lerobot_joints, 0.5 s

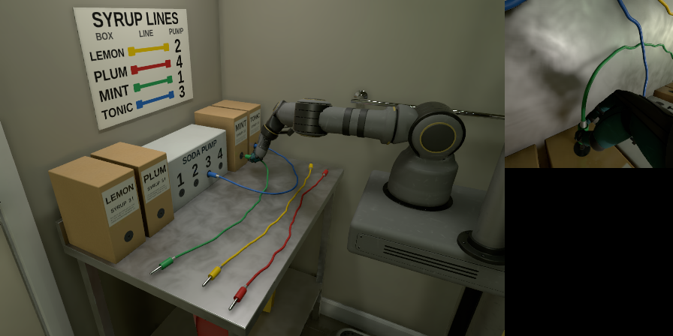R joints -10 89 -75 73 -61 -76 -14, 607 -222 53, 71 -34 -61, -11 81 -58, 4, tips 13 28 104, 13 50 106, 5 38 53. Torso joints 590. Base. Camera 105 769 539, 41 -81 -43, -89 -45 0
{"j1.pos": -10.1, "j2.pos": 89.3, "j3.pos": -75.4, "j4.pos": 73.1, "j5.pos": -60.7, "j6.pos": -76.1, "j7.pos": -13.6, "grip.pos": 5, "thumb_x.pos": 13.1, "thumb_y.pos": 27.6, "thumb_z.pos": 104.2, "index_x.pos": 13.0, "index_y.pos": 50.2, "index_z.pos": 105.8, "middle_x.pos": 5.3, "middle_y.pos": 37.7, "middle_z.pos": 52.6, "t1.pos": 590.4, "forward.pos": 0.0, "left.pos": 0.0, "turn_left.pos": 0.0}

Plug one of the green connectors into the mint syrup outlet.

{"j1.pos": -12.1, "j2.pos": 88.6, "j3.pos": -74.1, "j4.pos": 77.8, "j5.pos": -58.2, "j6.pos": -74.9, "j7.pos": -15.3, "grip.pos": 10, "thumb_x.pos": 12.8, "thumb_y.pos": 24.9, "thumb_z.pos": 104.3, "index_x.pos": 12.3, "index_y.pos": 52.7, "index_z.pos": 105.2, "middle_x.pos": 5.3, "middle_y.pos": 37.2, "middle_z.pos": 53.3, "t1.pos": 590.4, "forward.pos": 0.0, "left.pos": 0.0, "turn_left.pos": 0.0}
